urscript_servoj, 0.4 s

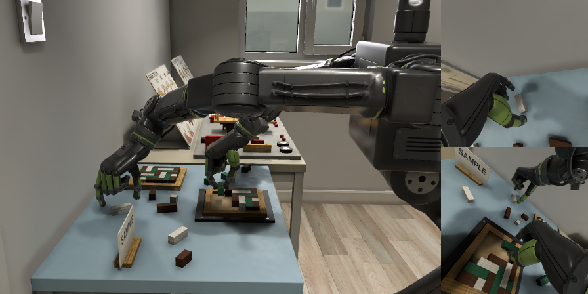R joints 79 25 -93 122 40 -90 92, 415 -17 51, 0 0 -100, 100 10 0, 3, tips 15 35 124, 16 61 125, 7 45 63, -10 42 56, -22 42 51. L joints 92 3 -113 56 -114 75 -79, 644 66 38, 0 0 -100, -78 -63 0, 44, tips 15 -6 124, 15 -87 125, 6 -44 74, -10 -40 66, -21 -39 59. Torso joints 320. Base. Camera 318 911 419, 10 -95 -28, -99 -11 1
servoj([1.3731, 0.4316, -1.6271, 2.1283, 0.7007, -1.5748, 1.6112]) # right
rq_move(246) # right
set_thumb([0.015, 0.035, 0.124]) # right
set_index([0.016, 0.061, 0.125]) # right
set_middle([0.007, 0.045, 0.063]) # right
set_ring([-0.010, 0.042, 0.056]) # right
set_little([-0.022, 0.042, 0.051]) # right
servoj([1.5996, 0.0526, -1.9684, 0.9791, -1.9867, 1.3171, -1.3875]) # left
rq_move(137) # left
set_thumb([0.015, -0.006, 0.124]) # left
set_index([0.015, -0.087, 0.125]) # left
set_middle([0.006, -0.044, 0.074]) # left
set_ring([-0.010, -0.040, 0.066]) # left
set_little([-0.021, -0.039, 0.059]) # left
set_torso([0.320])
set_base([0.000, 0.000, 0.0000])

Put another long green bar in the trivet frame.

servoj([1.3717, 0.4269, -1.6281, 2.1269, 0.6980, -1.5773, 1.6144]) # right
rq_move(255) # right
set_thumb([0.016, 0.044, 0.121]) # right
set_index([0.017, 0.052, 0.122]) # right
set_middle([0.007, 0.045, 0.062]) # right
set_ring([-0.011, 0.044, 0.055]) # right
set_little([-0.022, 0.042, 0.052]) # right
servoj([1.6012, 0.0580, -1.9691, 0.9879, -1.9881, 1.3171, -1.3842]) # left
set_index([0.015, -0.088, 0.125]) # left
set_little([-0.021, -0.040, 0.058]) # left
set_base([0.000, 0.000, -0.0001])
